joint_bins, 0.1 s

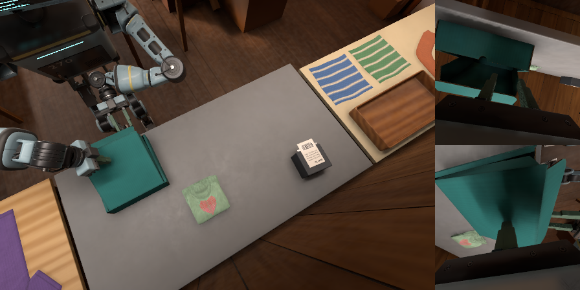R joints 132 20 -102 74 117 -71 -40, 594 -37 183, -1 35 -94, -100 0 1, 0. L joints 100 22 -103 136 -2 -112 101, 452 59 112, 92 -2 -39, 2 100 -2, 44. Torso joints 373. Base. Camera 971 198 956, -28 19 -94, 49 87 2

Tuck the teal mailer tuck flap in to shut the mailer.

128 128 128 128 128 128 128 4 127 123 132 124 135 128 127 101 128 128 128 128
